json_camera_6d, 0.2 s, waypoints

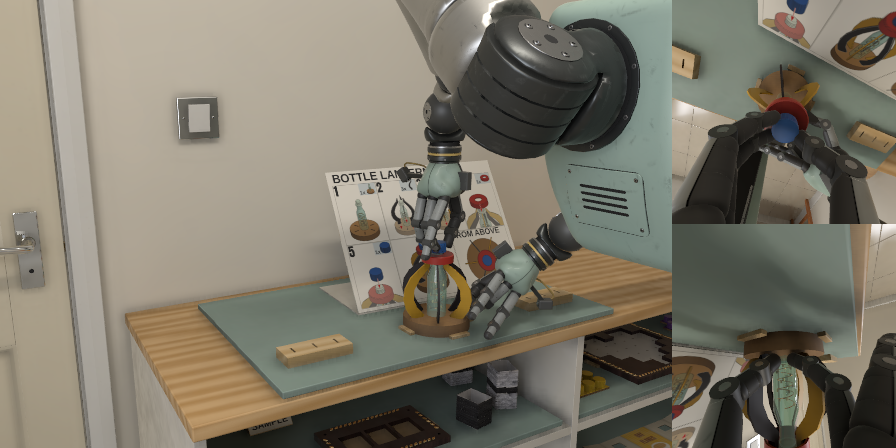R 244 154 1183, -77 62 18, -4 23 -97, 6, tips 0 -13 145, 23 101 131, 0 11 146, -23 101 130. L 193 32 1153, 1 97 22, 69 -17 70, 19, tips 0 20 144, 23 -13 146, 0 -17 146, -23 -81 144. Base. Camera 458, -1 -98 -22
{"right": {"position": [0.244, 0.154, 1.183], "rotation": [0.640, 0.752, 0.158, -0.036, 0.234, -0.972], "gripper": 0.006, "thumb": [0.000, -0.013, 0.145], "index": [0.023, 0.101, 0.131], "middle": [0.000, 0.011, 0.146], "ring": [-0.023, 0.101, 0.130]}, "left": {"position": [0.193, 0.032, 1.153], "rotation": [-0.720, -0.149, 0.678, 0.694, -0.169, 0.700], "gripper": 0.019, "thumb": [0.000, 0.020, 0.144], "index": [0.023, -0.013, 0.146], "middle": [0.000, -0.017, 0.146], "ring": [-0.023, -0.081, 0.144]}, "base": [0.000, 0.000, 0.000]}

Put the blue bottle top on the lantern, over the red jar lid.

{"right": {"position": [0.243, 0.164, 1.184], "rotation": [0.653, 0.744, 0.145, -0.035, 0.221, -0.975], "gripper": 0.031, "thumb": [0.000, -0.024, 0.149], "index": [0.023, 0.103, 0.129], "middle": [0.000, 0.025, 0.149], "ring": [-0.023, 0.104, 0.128]}, "left": {"position": [0.189, 0.034, 1.153], "rotation": [-0.318, -0.208, 0.925, 0.948, -0.085, 0.307], "gripper": 0.004, "thumb": [0.000, -0.003, 0.134], "index": [0.023, 0.002, 0.139], "middle": [0.000, 0.003, 0.138], "ring": [-0.023, -0.080, 0.144]}, "base": [0.000, 0.000, 0.000]}
